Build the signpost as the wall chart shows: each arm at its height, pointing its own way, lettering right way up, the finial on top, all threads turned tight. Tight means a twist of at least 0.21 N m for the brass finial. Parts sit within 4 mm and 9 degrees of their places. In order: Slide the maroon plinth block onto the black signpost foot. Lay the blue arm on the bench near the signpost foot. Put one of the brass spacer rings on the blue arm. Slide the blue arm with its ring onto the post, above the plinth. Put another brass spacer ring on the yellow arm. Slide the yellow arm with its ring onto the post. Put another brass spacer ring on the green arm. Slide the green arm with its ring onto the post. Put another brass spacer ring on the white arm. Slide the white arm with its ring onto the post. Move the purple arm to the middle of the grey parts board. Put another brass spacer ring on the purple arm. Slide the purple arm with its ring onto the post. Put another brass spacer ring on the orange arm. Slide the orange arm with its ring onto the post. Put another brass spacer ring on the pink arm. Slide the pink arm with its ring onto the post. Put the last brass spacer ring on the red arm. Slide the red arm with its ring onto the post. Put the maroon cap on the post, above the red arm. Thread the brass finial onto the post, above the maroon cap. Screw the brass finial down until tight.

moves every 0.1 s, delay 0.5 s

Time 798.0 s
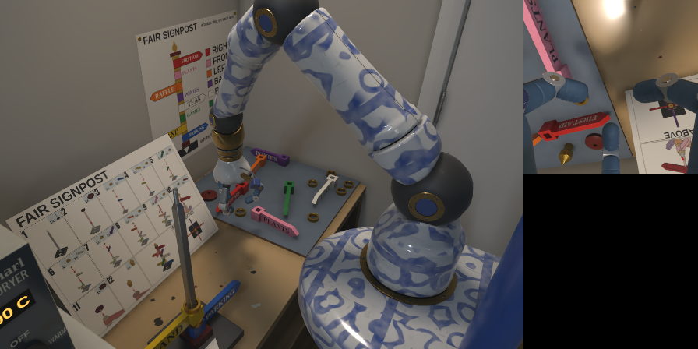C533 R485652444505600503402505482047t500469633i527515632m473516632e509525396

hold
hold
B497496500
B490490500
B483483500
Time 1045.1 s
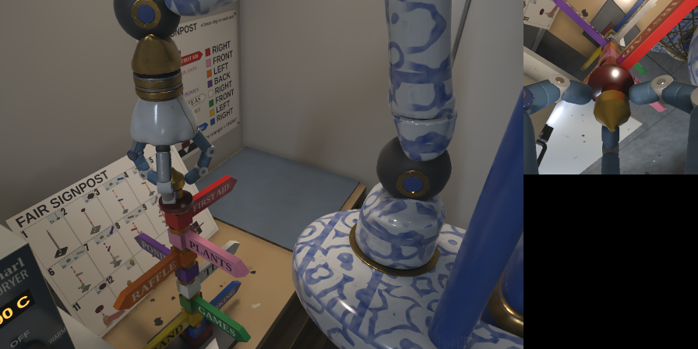C533 R468583365500600499594500465038t500473632i523514633m476513632e544499381

Rt500503498i494496497m506497497
Rt500507495i488493492m510494493
Rt500513492i483490487m516491488
R499499500500504500500t500510494i486492490m512493492
R499499500500523500500t500508496i488493492m510494494
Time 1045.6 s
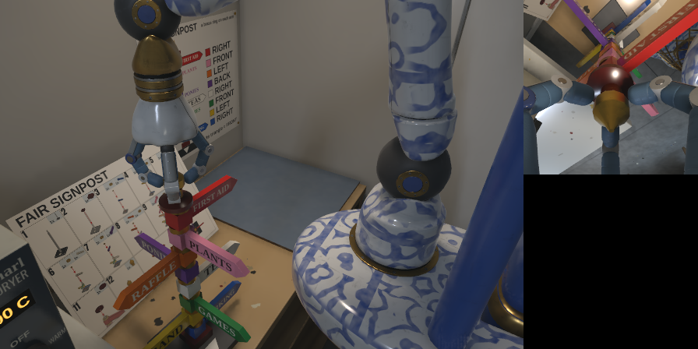C533 R468583365500600499596500471033t500476632i521512633m478512632e544498381

R500499500500544500500
R500499500500556500500t500509495i486491490m511492492
R500499500500558500500t500511493i484490488m514491490
R500499500500558500500t500513492i482489486m515490488
R500499500500558500500
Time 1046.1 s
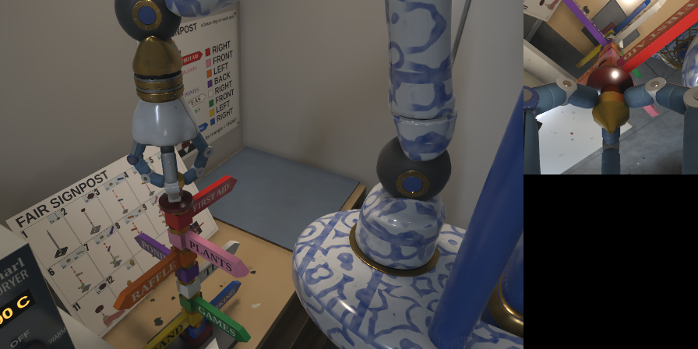C533 R468583365500600499594500465026t500479631i519511632m483511630e544499381

R500499500500559500500m515491489
R500499500500559500500
R500499499500558500500
R500499499500558500500
R500499499500558500500
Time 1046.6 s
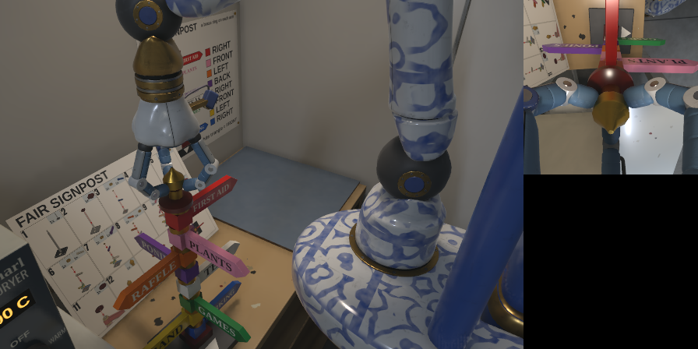C533 R468583365499600500532500405026t500479631i518511631m483510630e545498380

R500499499500558500500
R501499499500558500500
R501499499500558500500
R500499499500558500500
R500499499500556500500
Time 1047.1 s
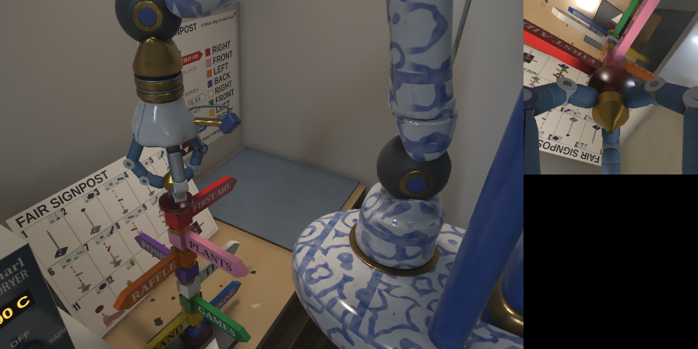C533 R468583365499600501433500426026t500479631i518511631m483510630e545498380

R500499498500546500500
R500499498500535500500
R500499498500529500500
R500499498500527500500
R500499498500527500500
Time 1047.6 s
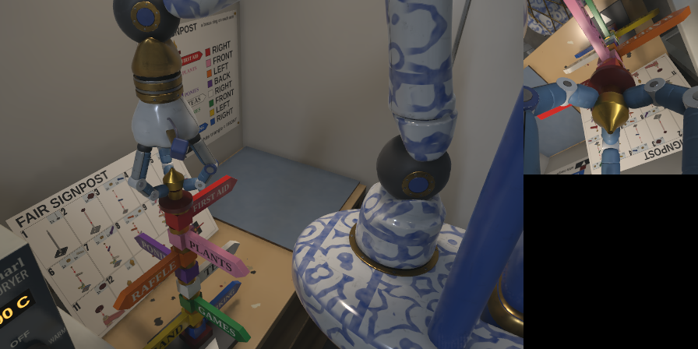C533 R468584365501600501402500522026t500479631i518511631m483510630e544499379

R500499498500527500500
R500499498500527500500
R500499498500527500500
R500499498500527500500
R500499499500527500500
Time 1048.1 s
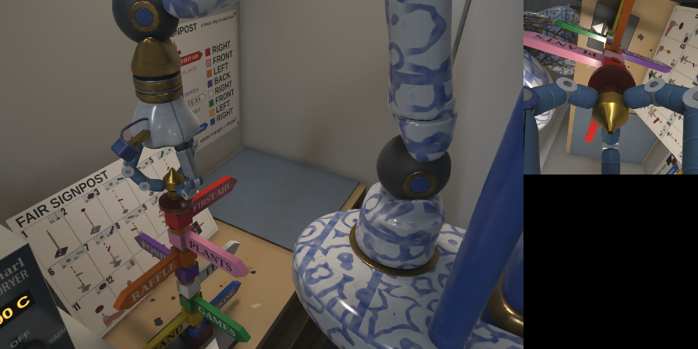C533 R468584365501600501437500578026t500479631i518511631m483510630e544499379

R500499499500527500500
R500499498500527500500i483488486m515490489
R499499498500527500500
R499499499501528500500
R499498499501528500500
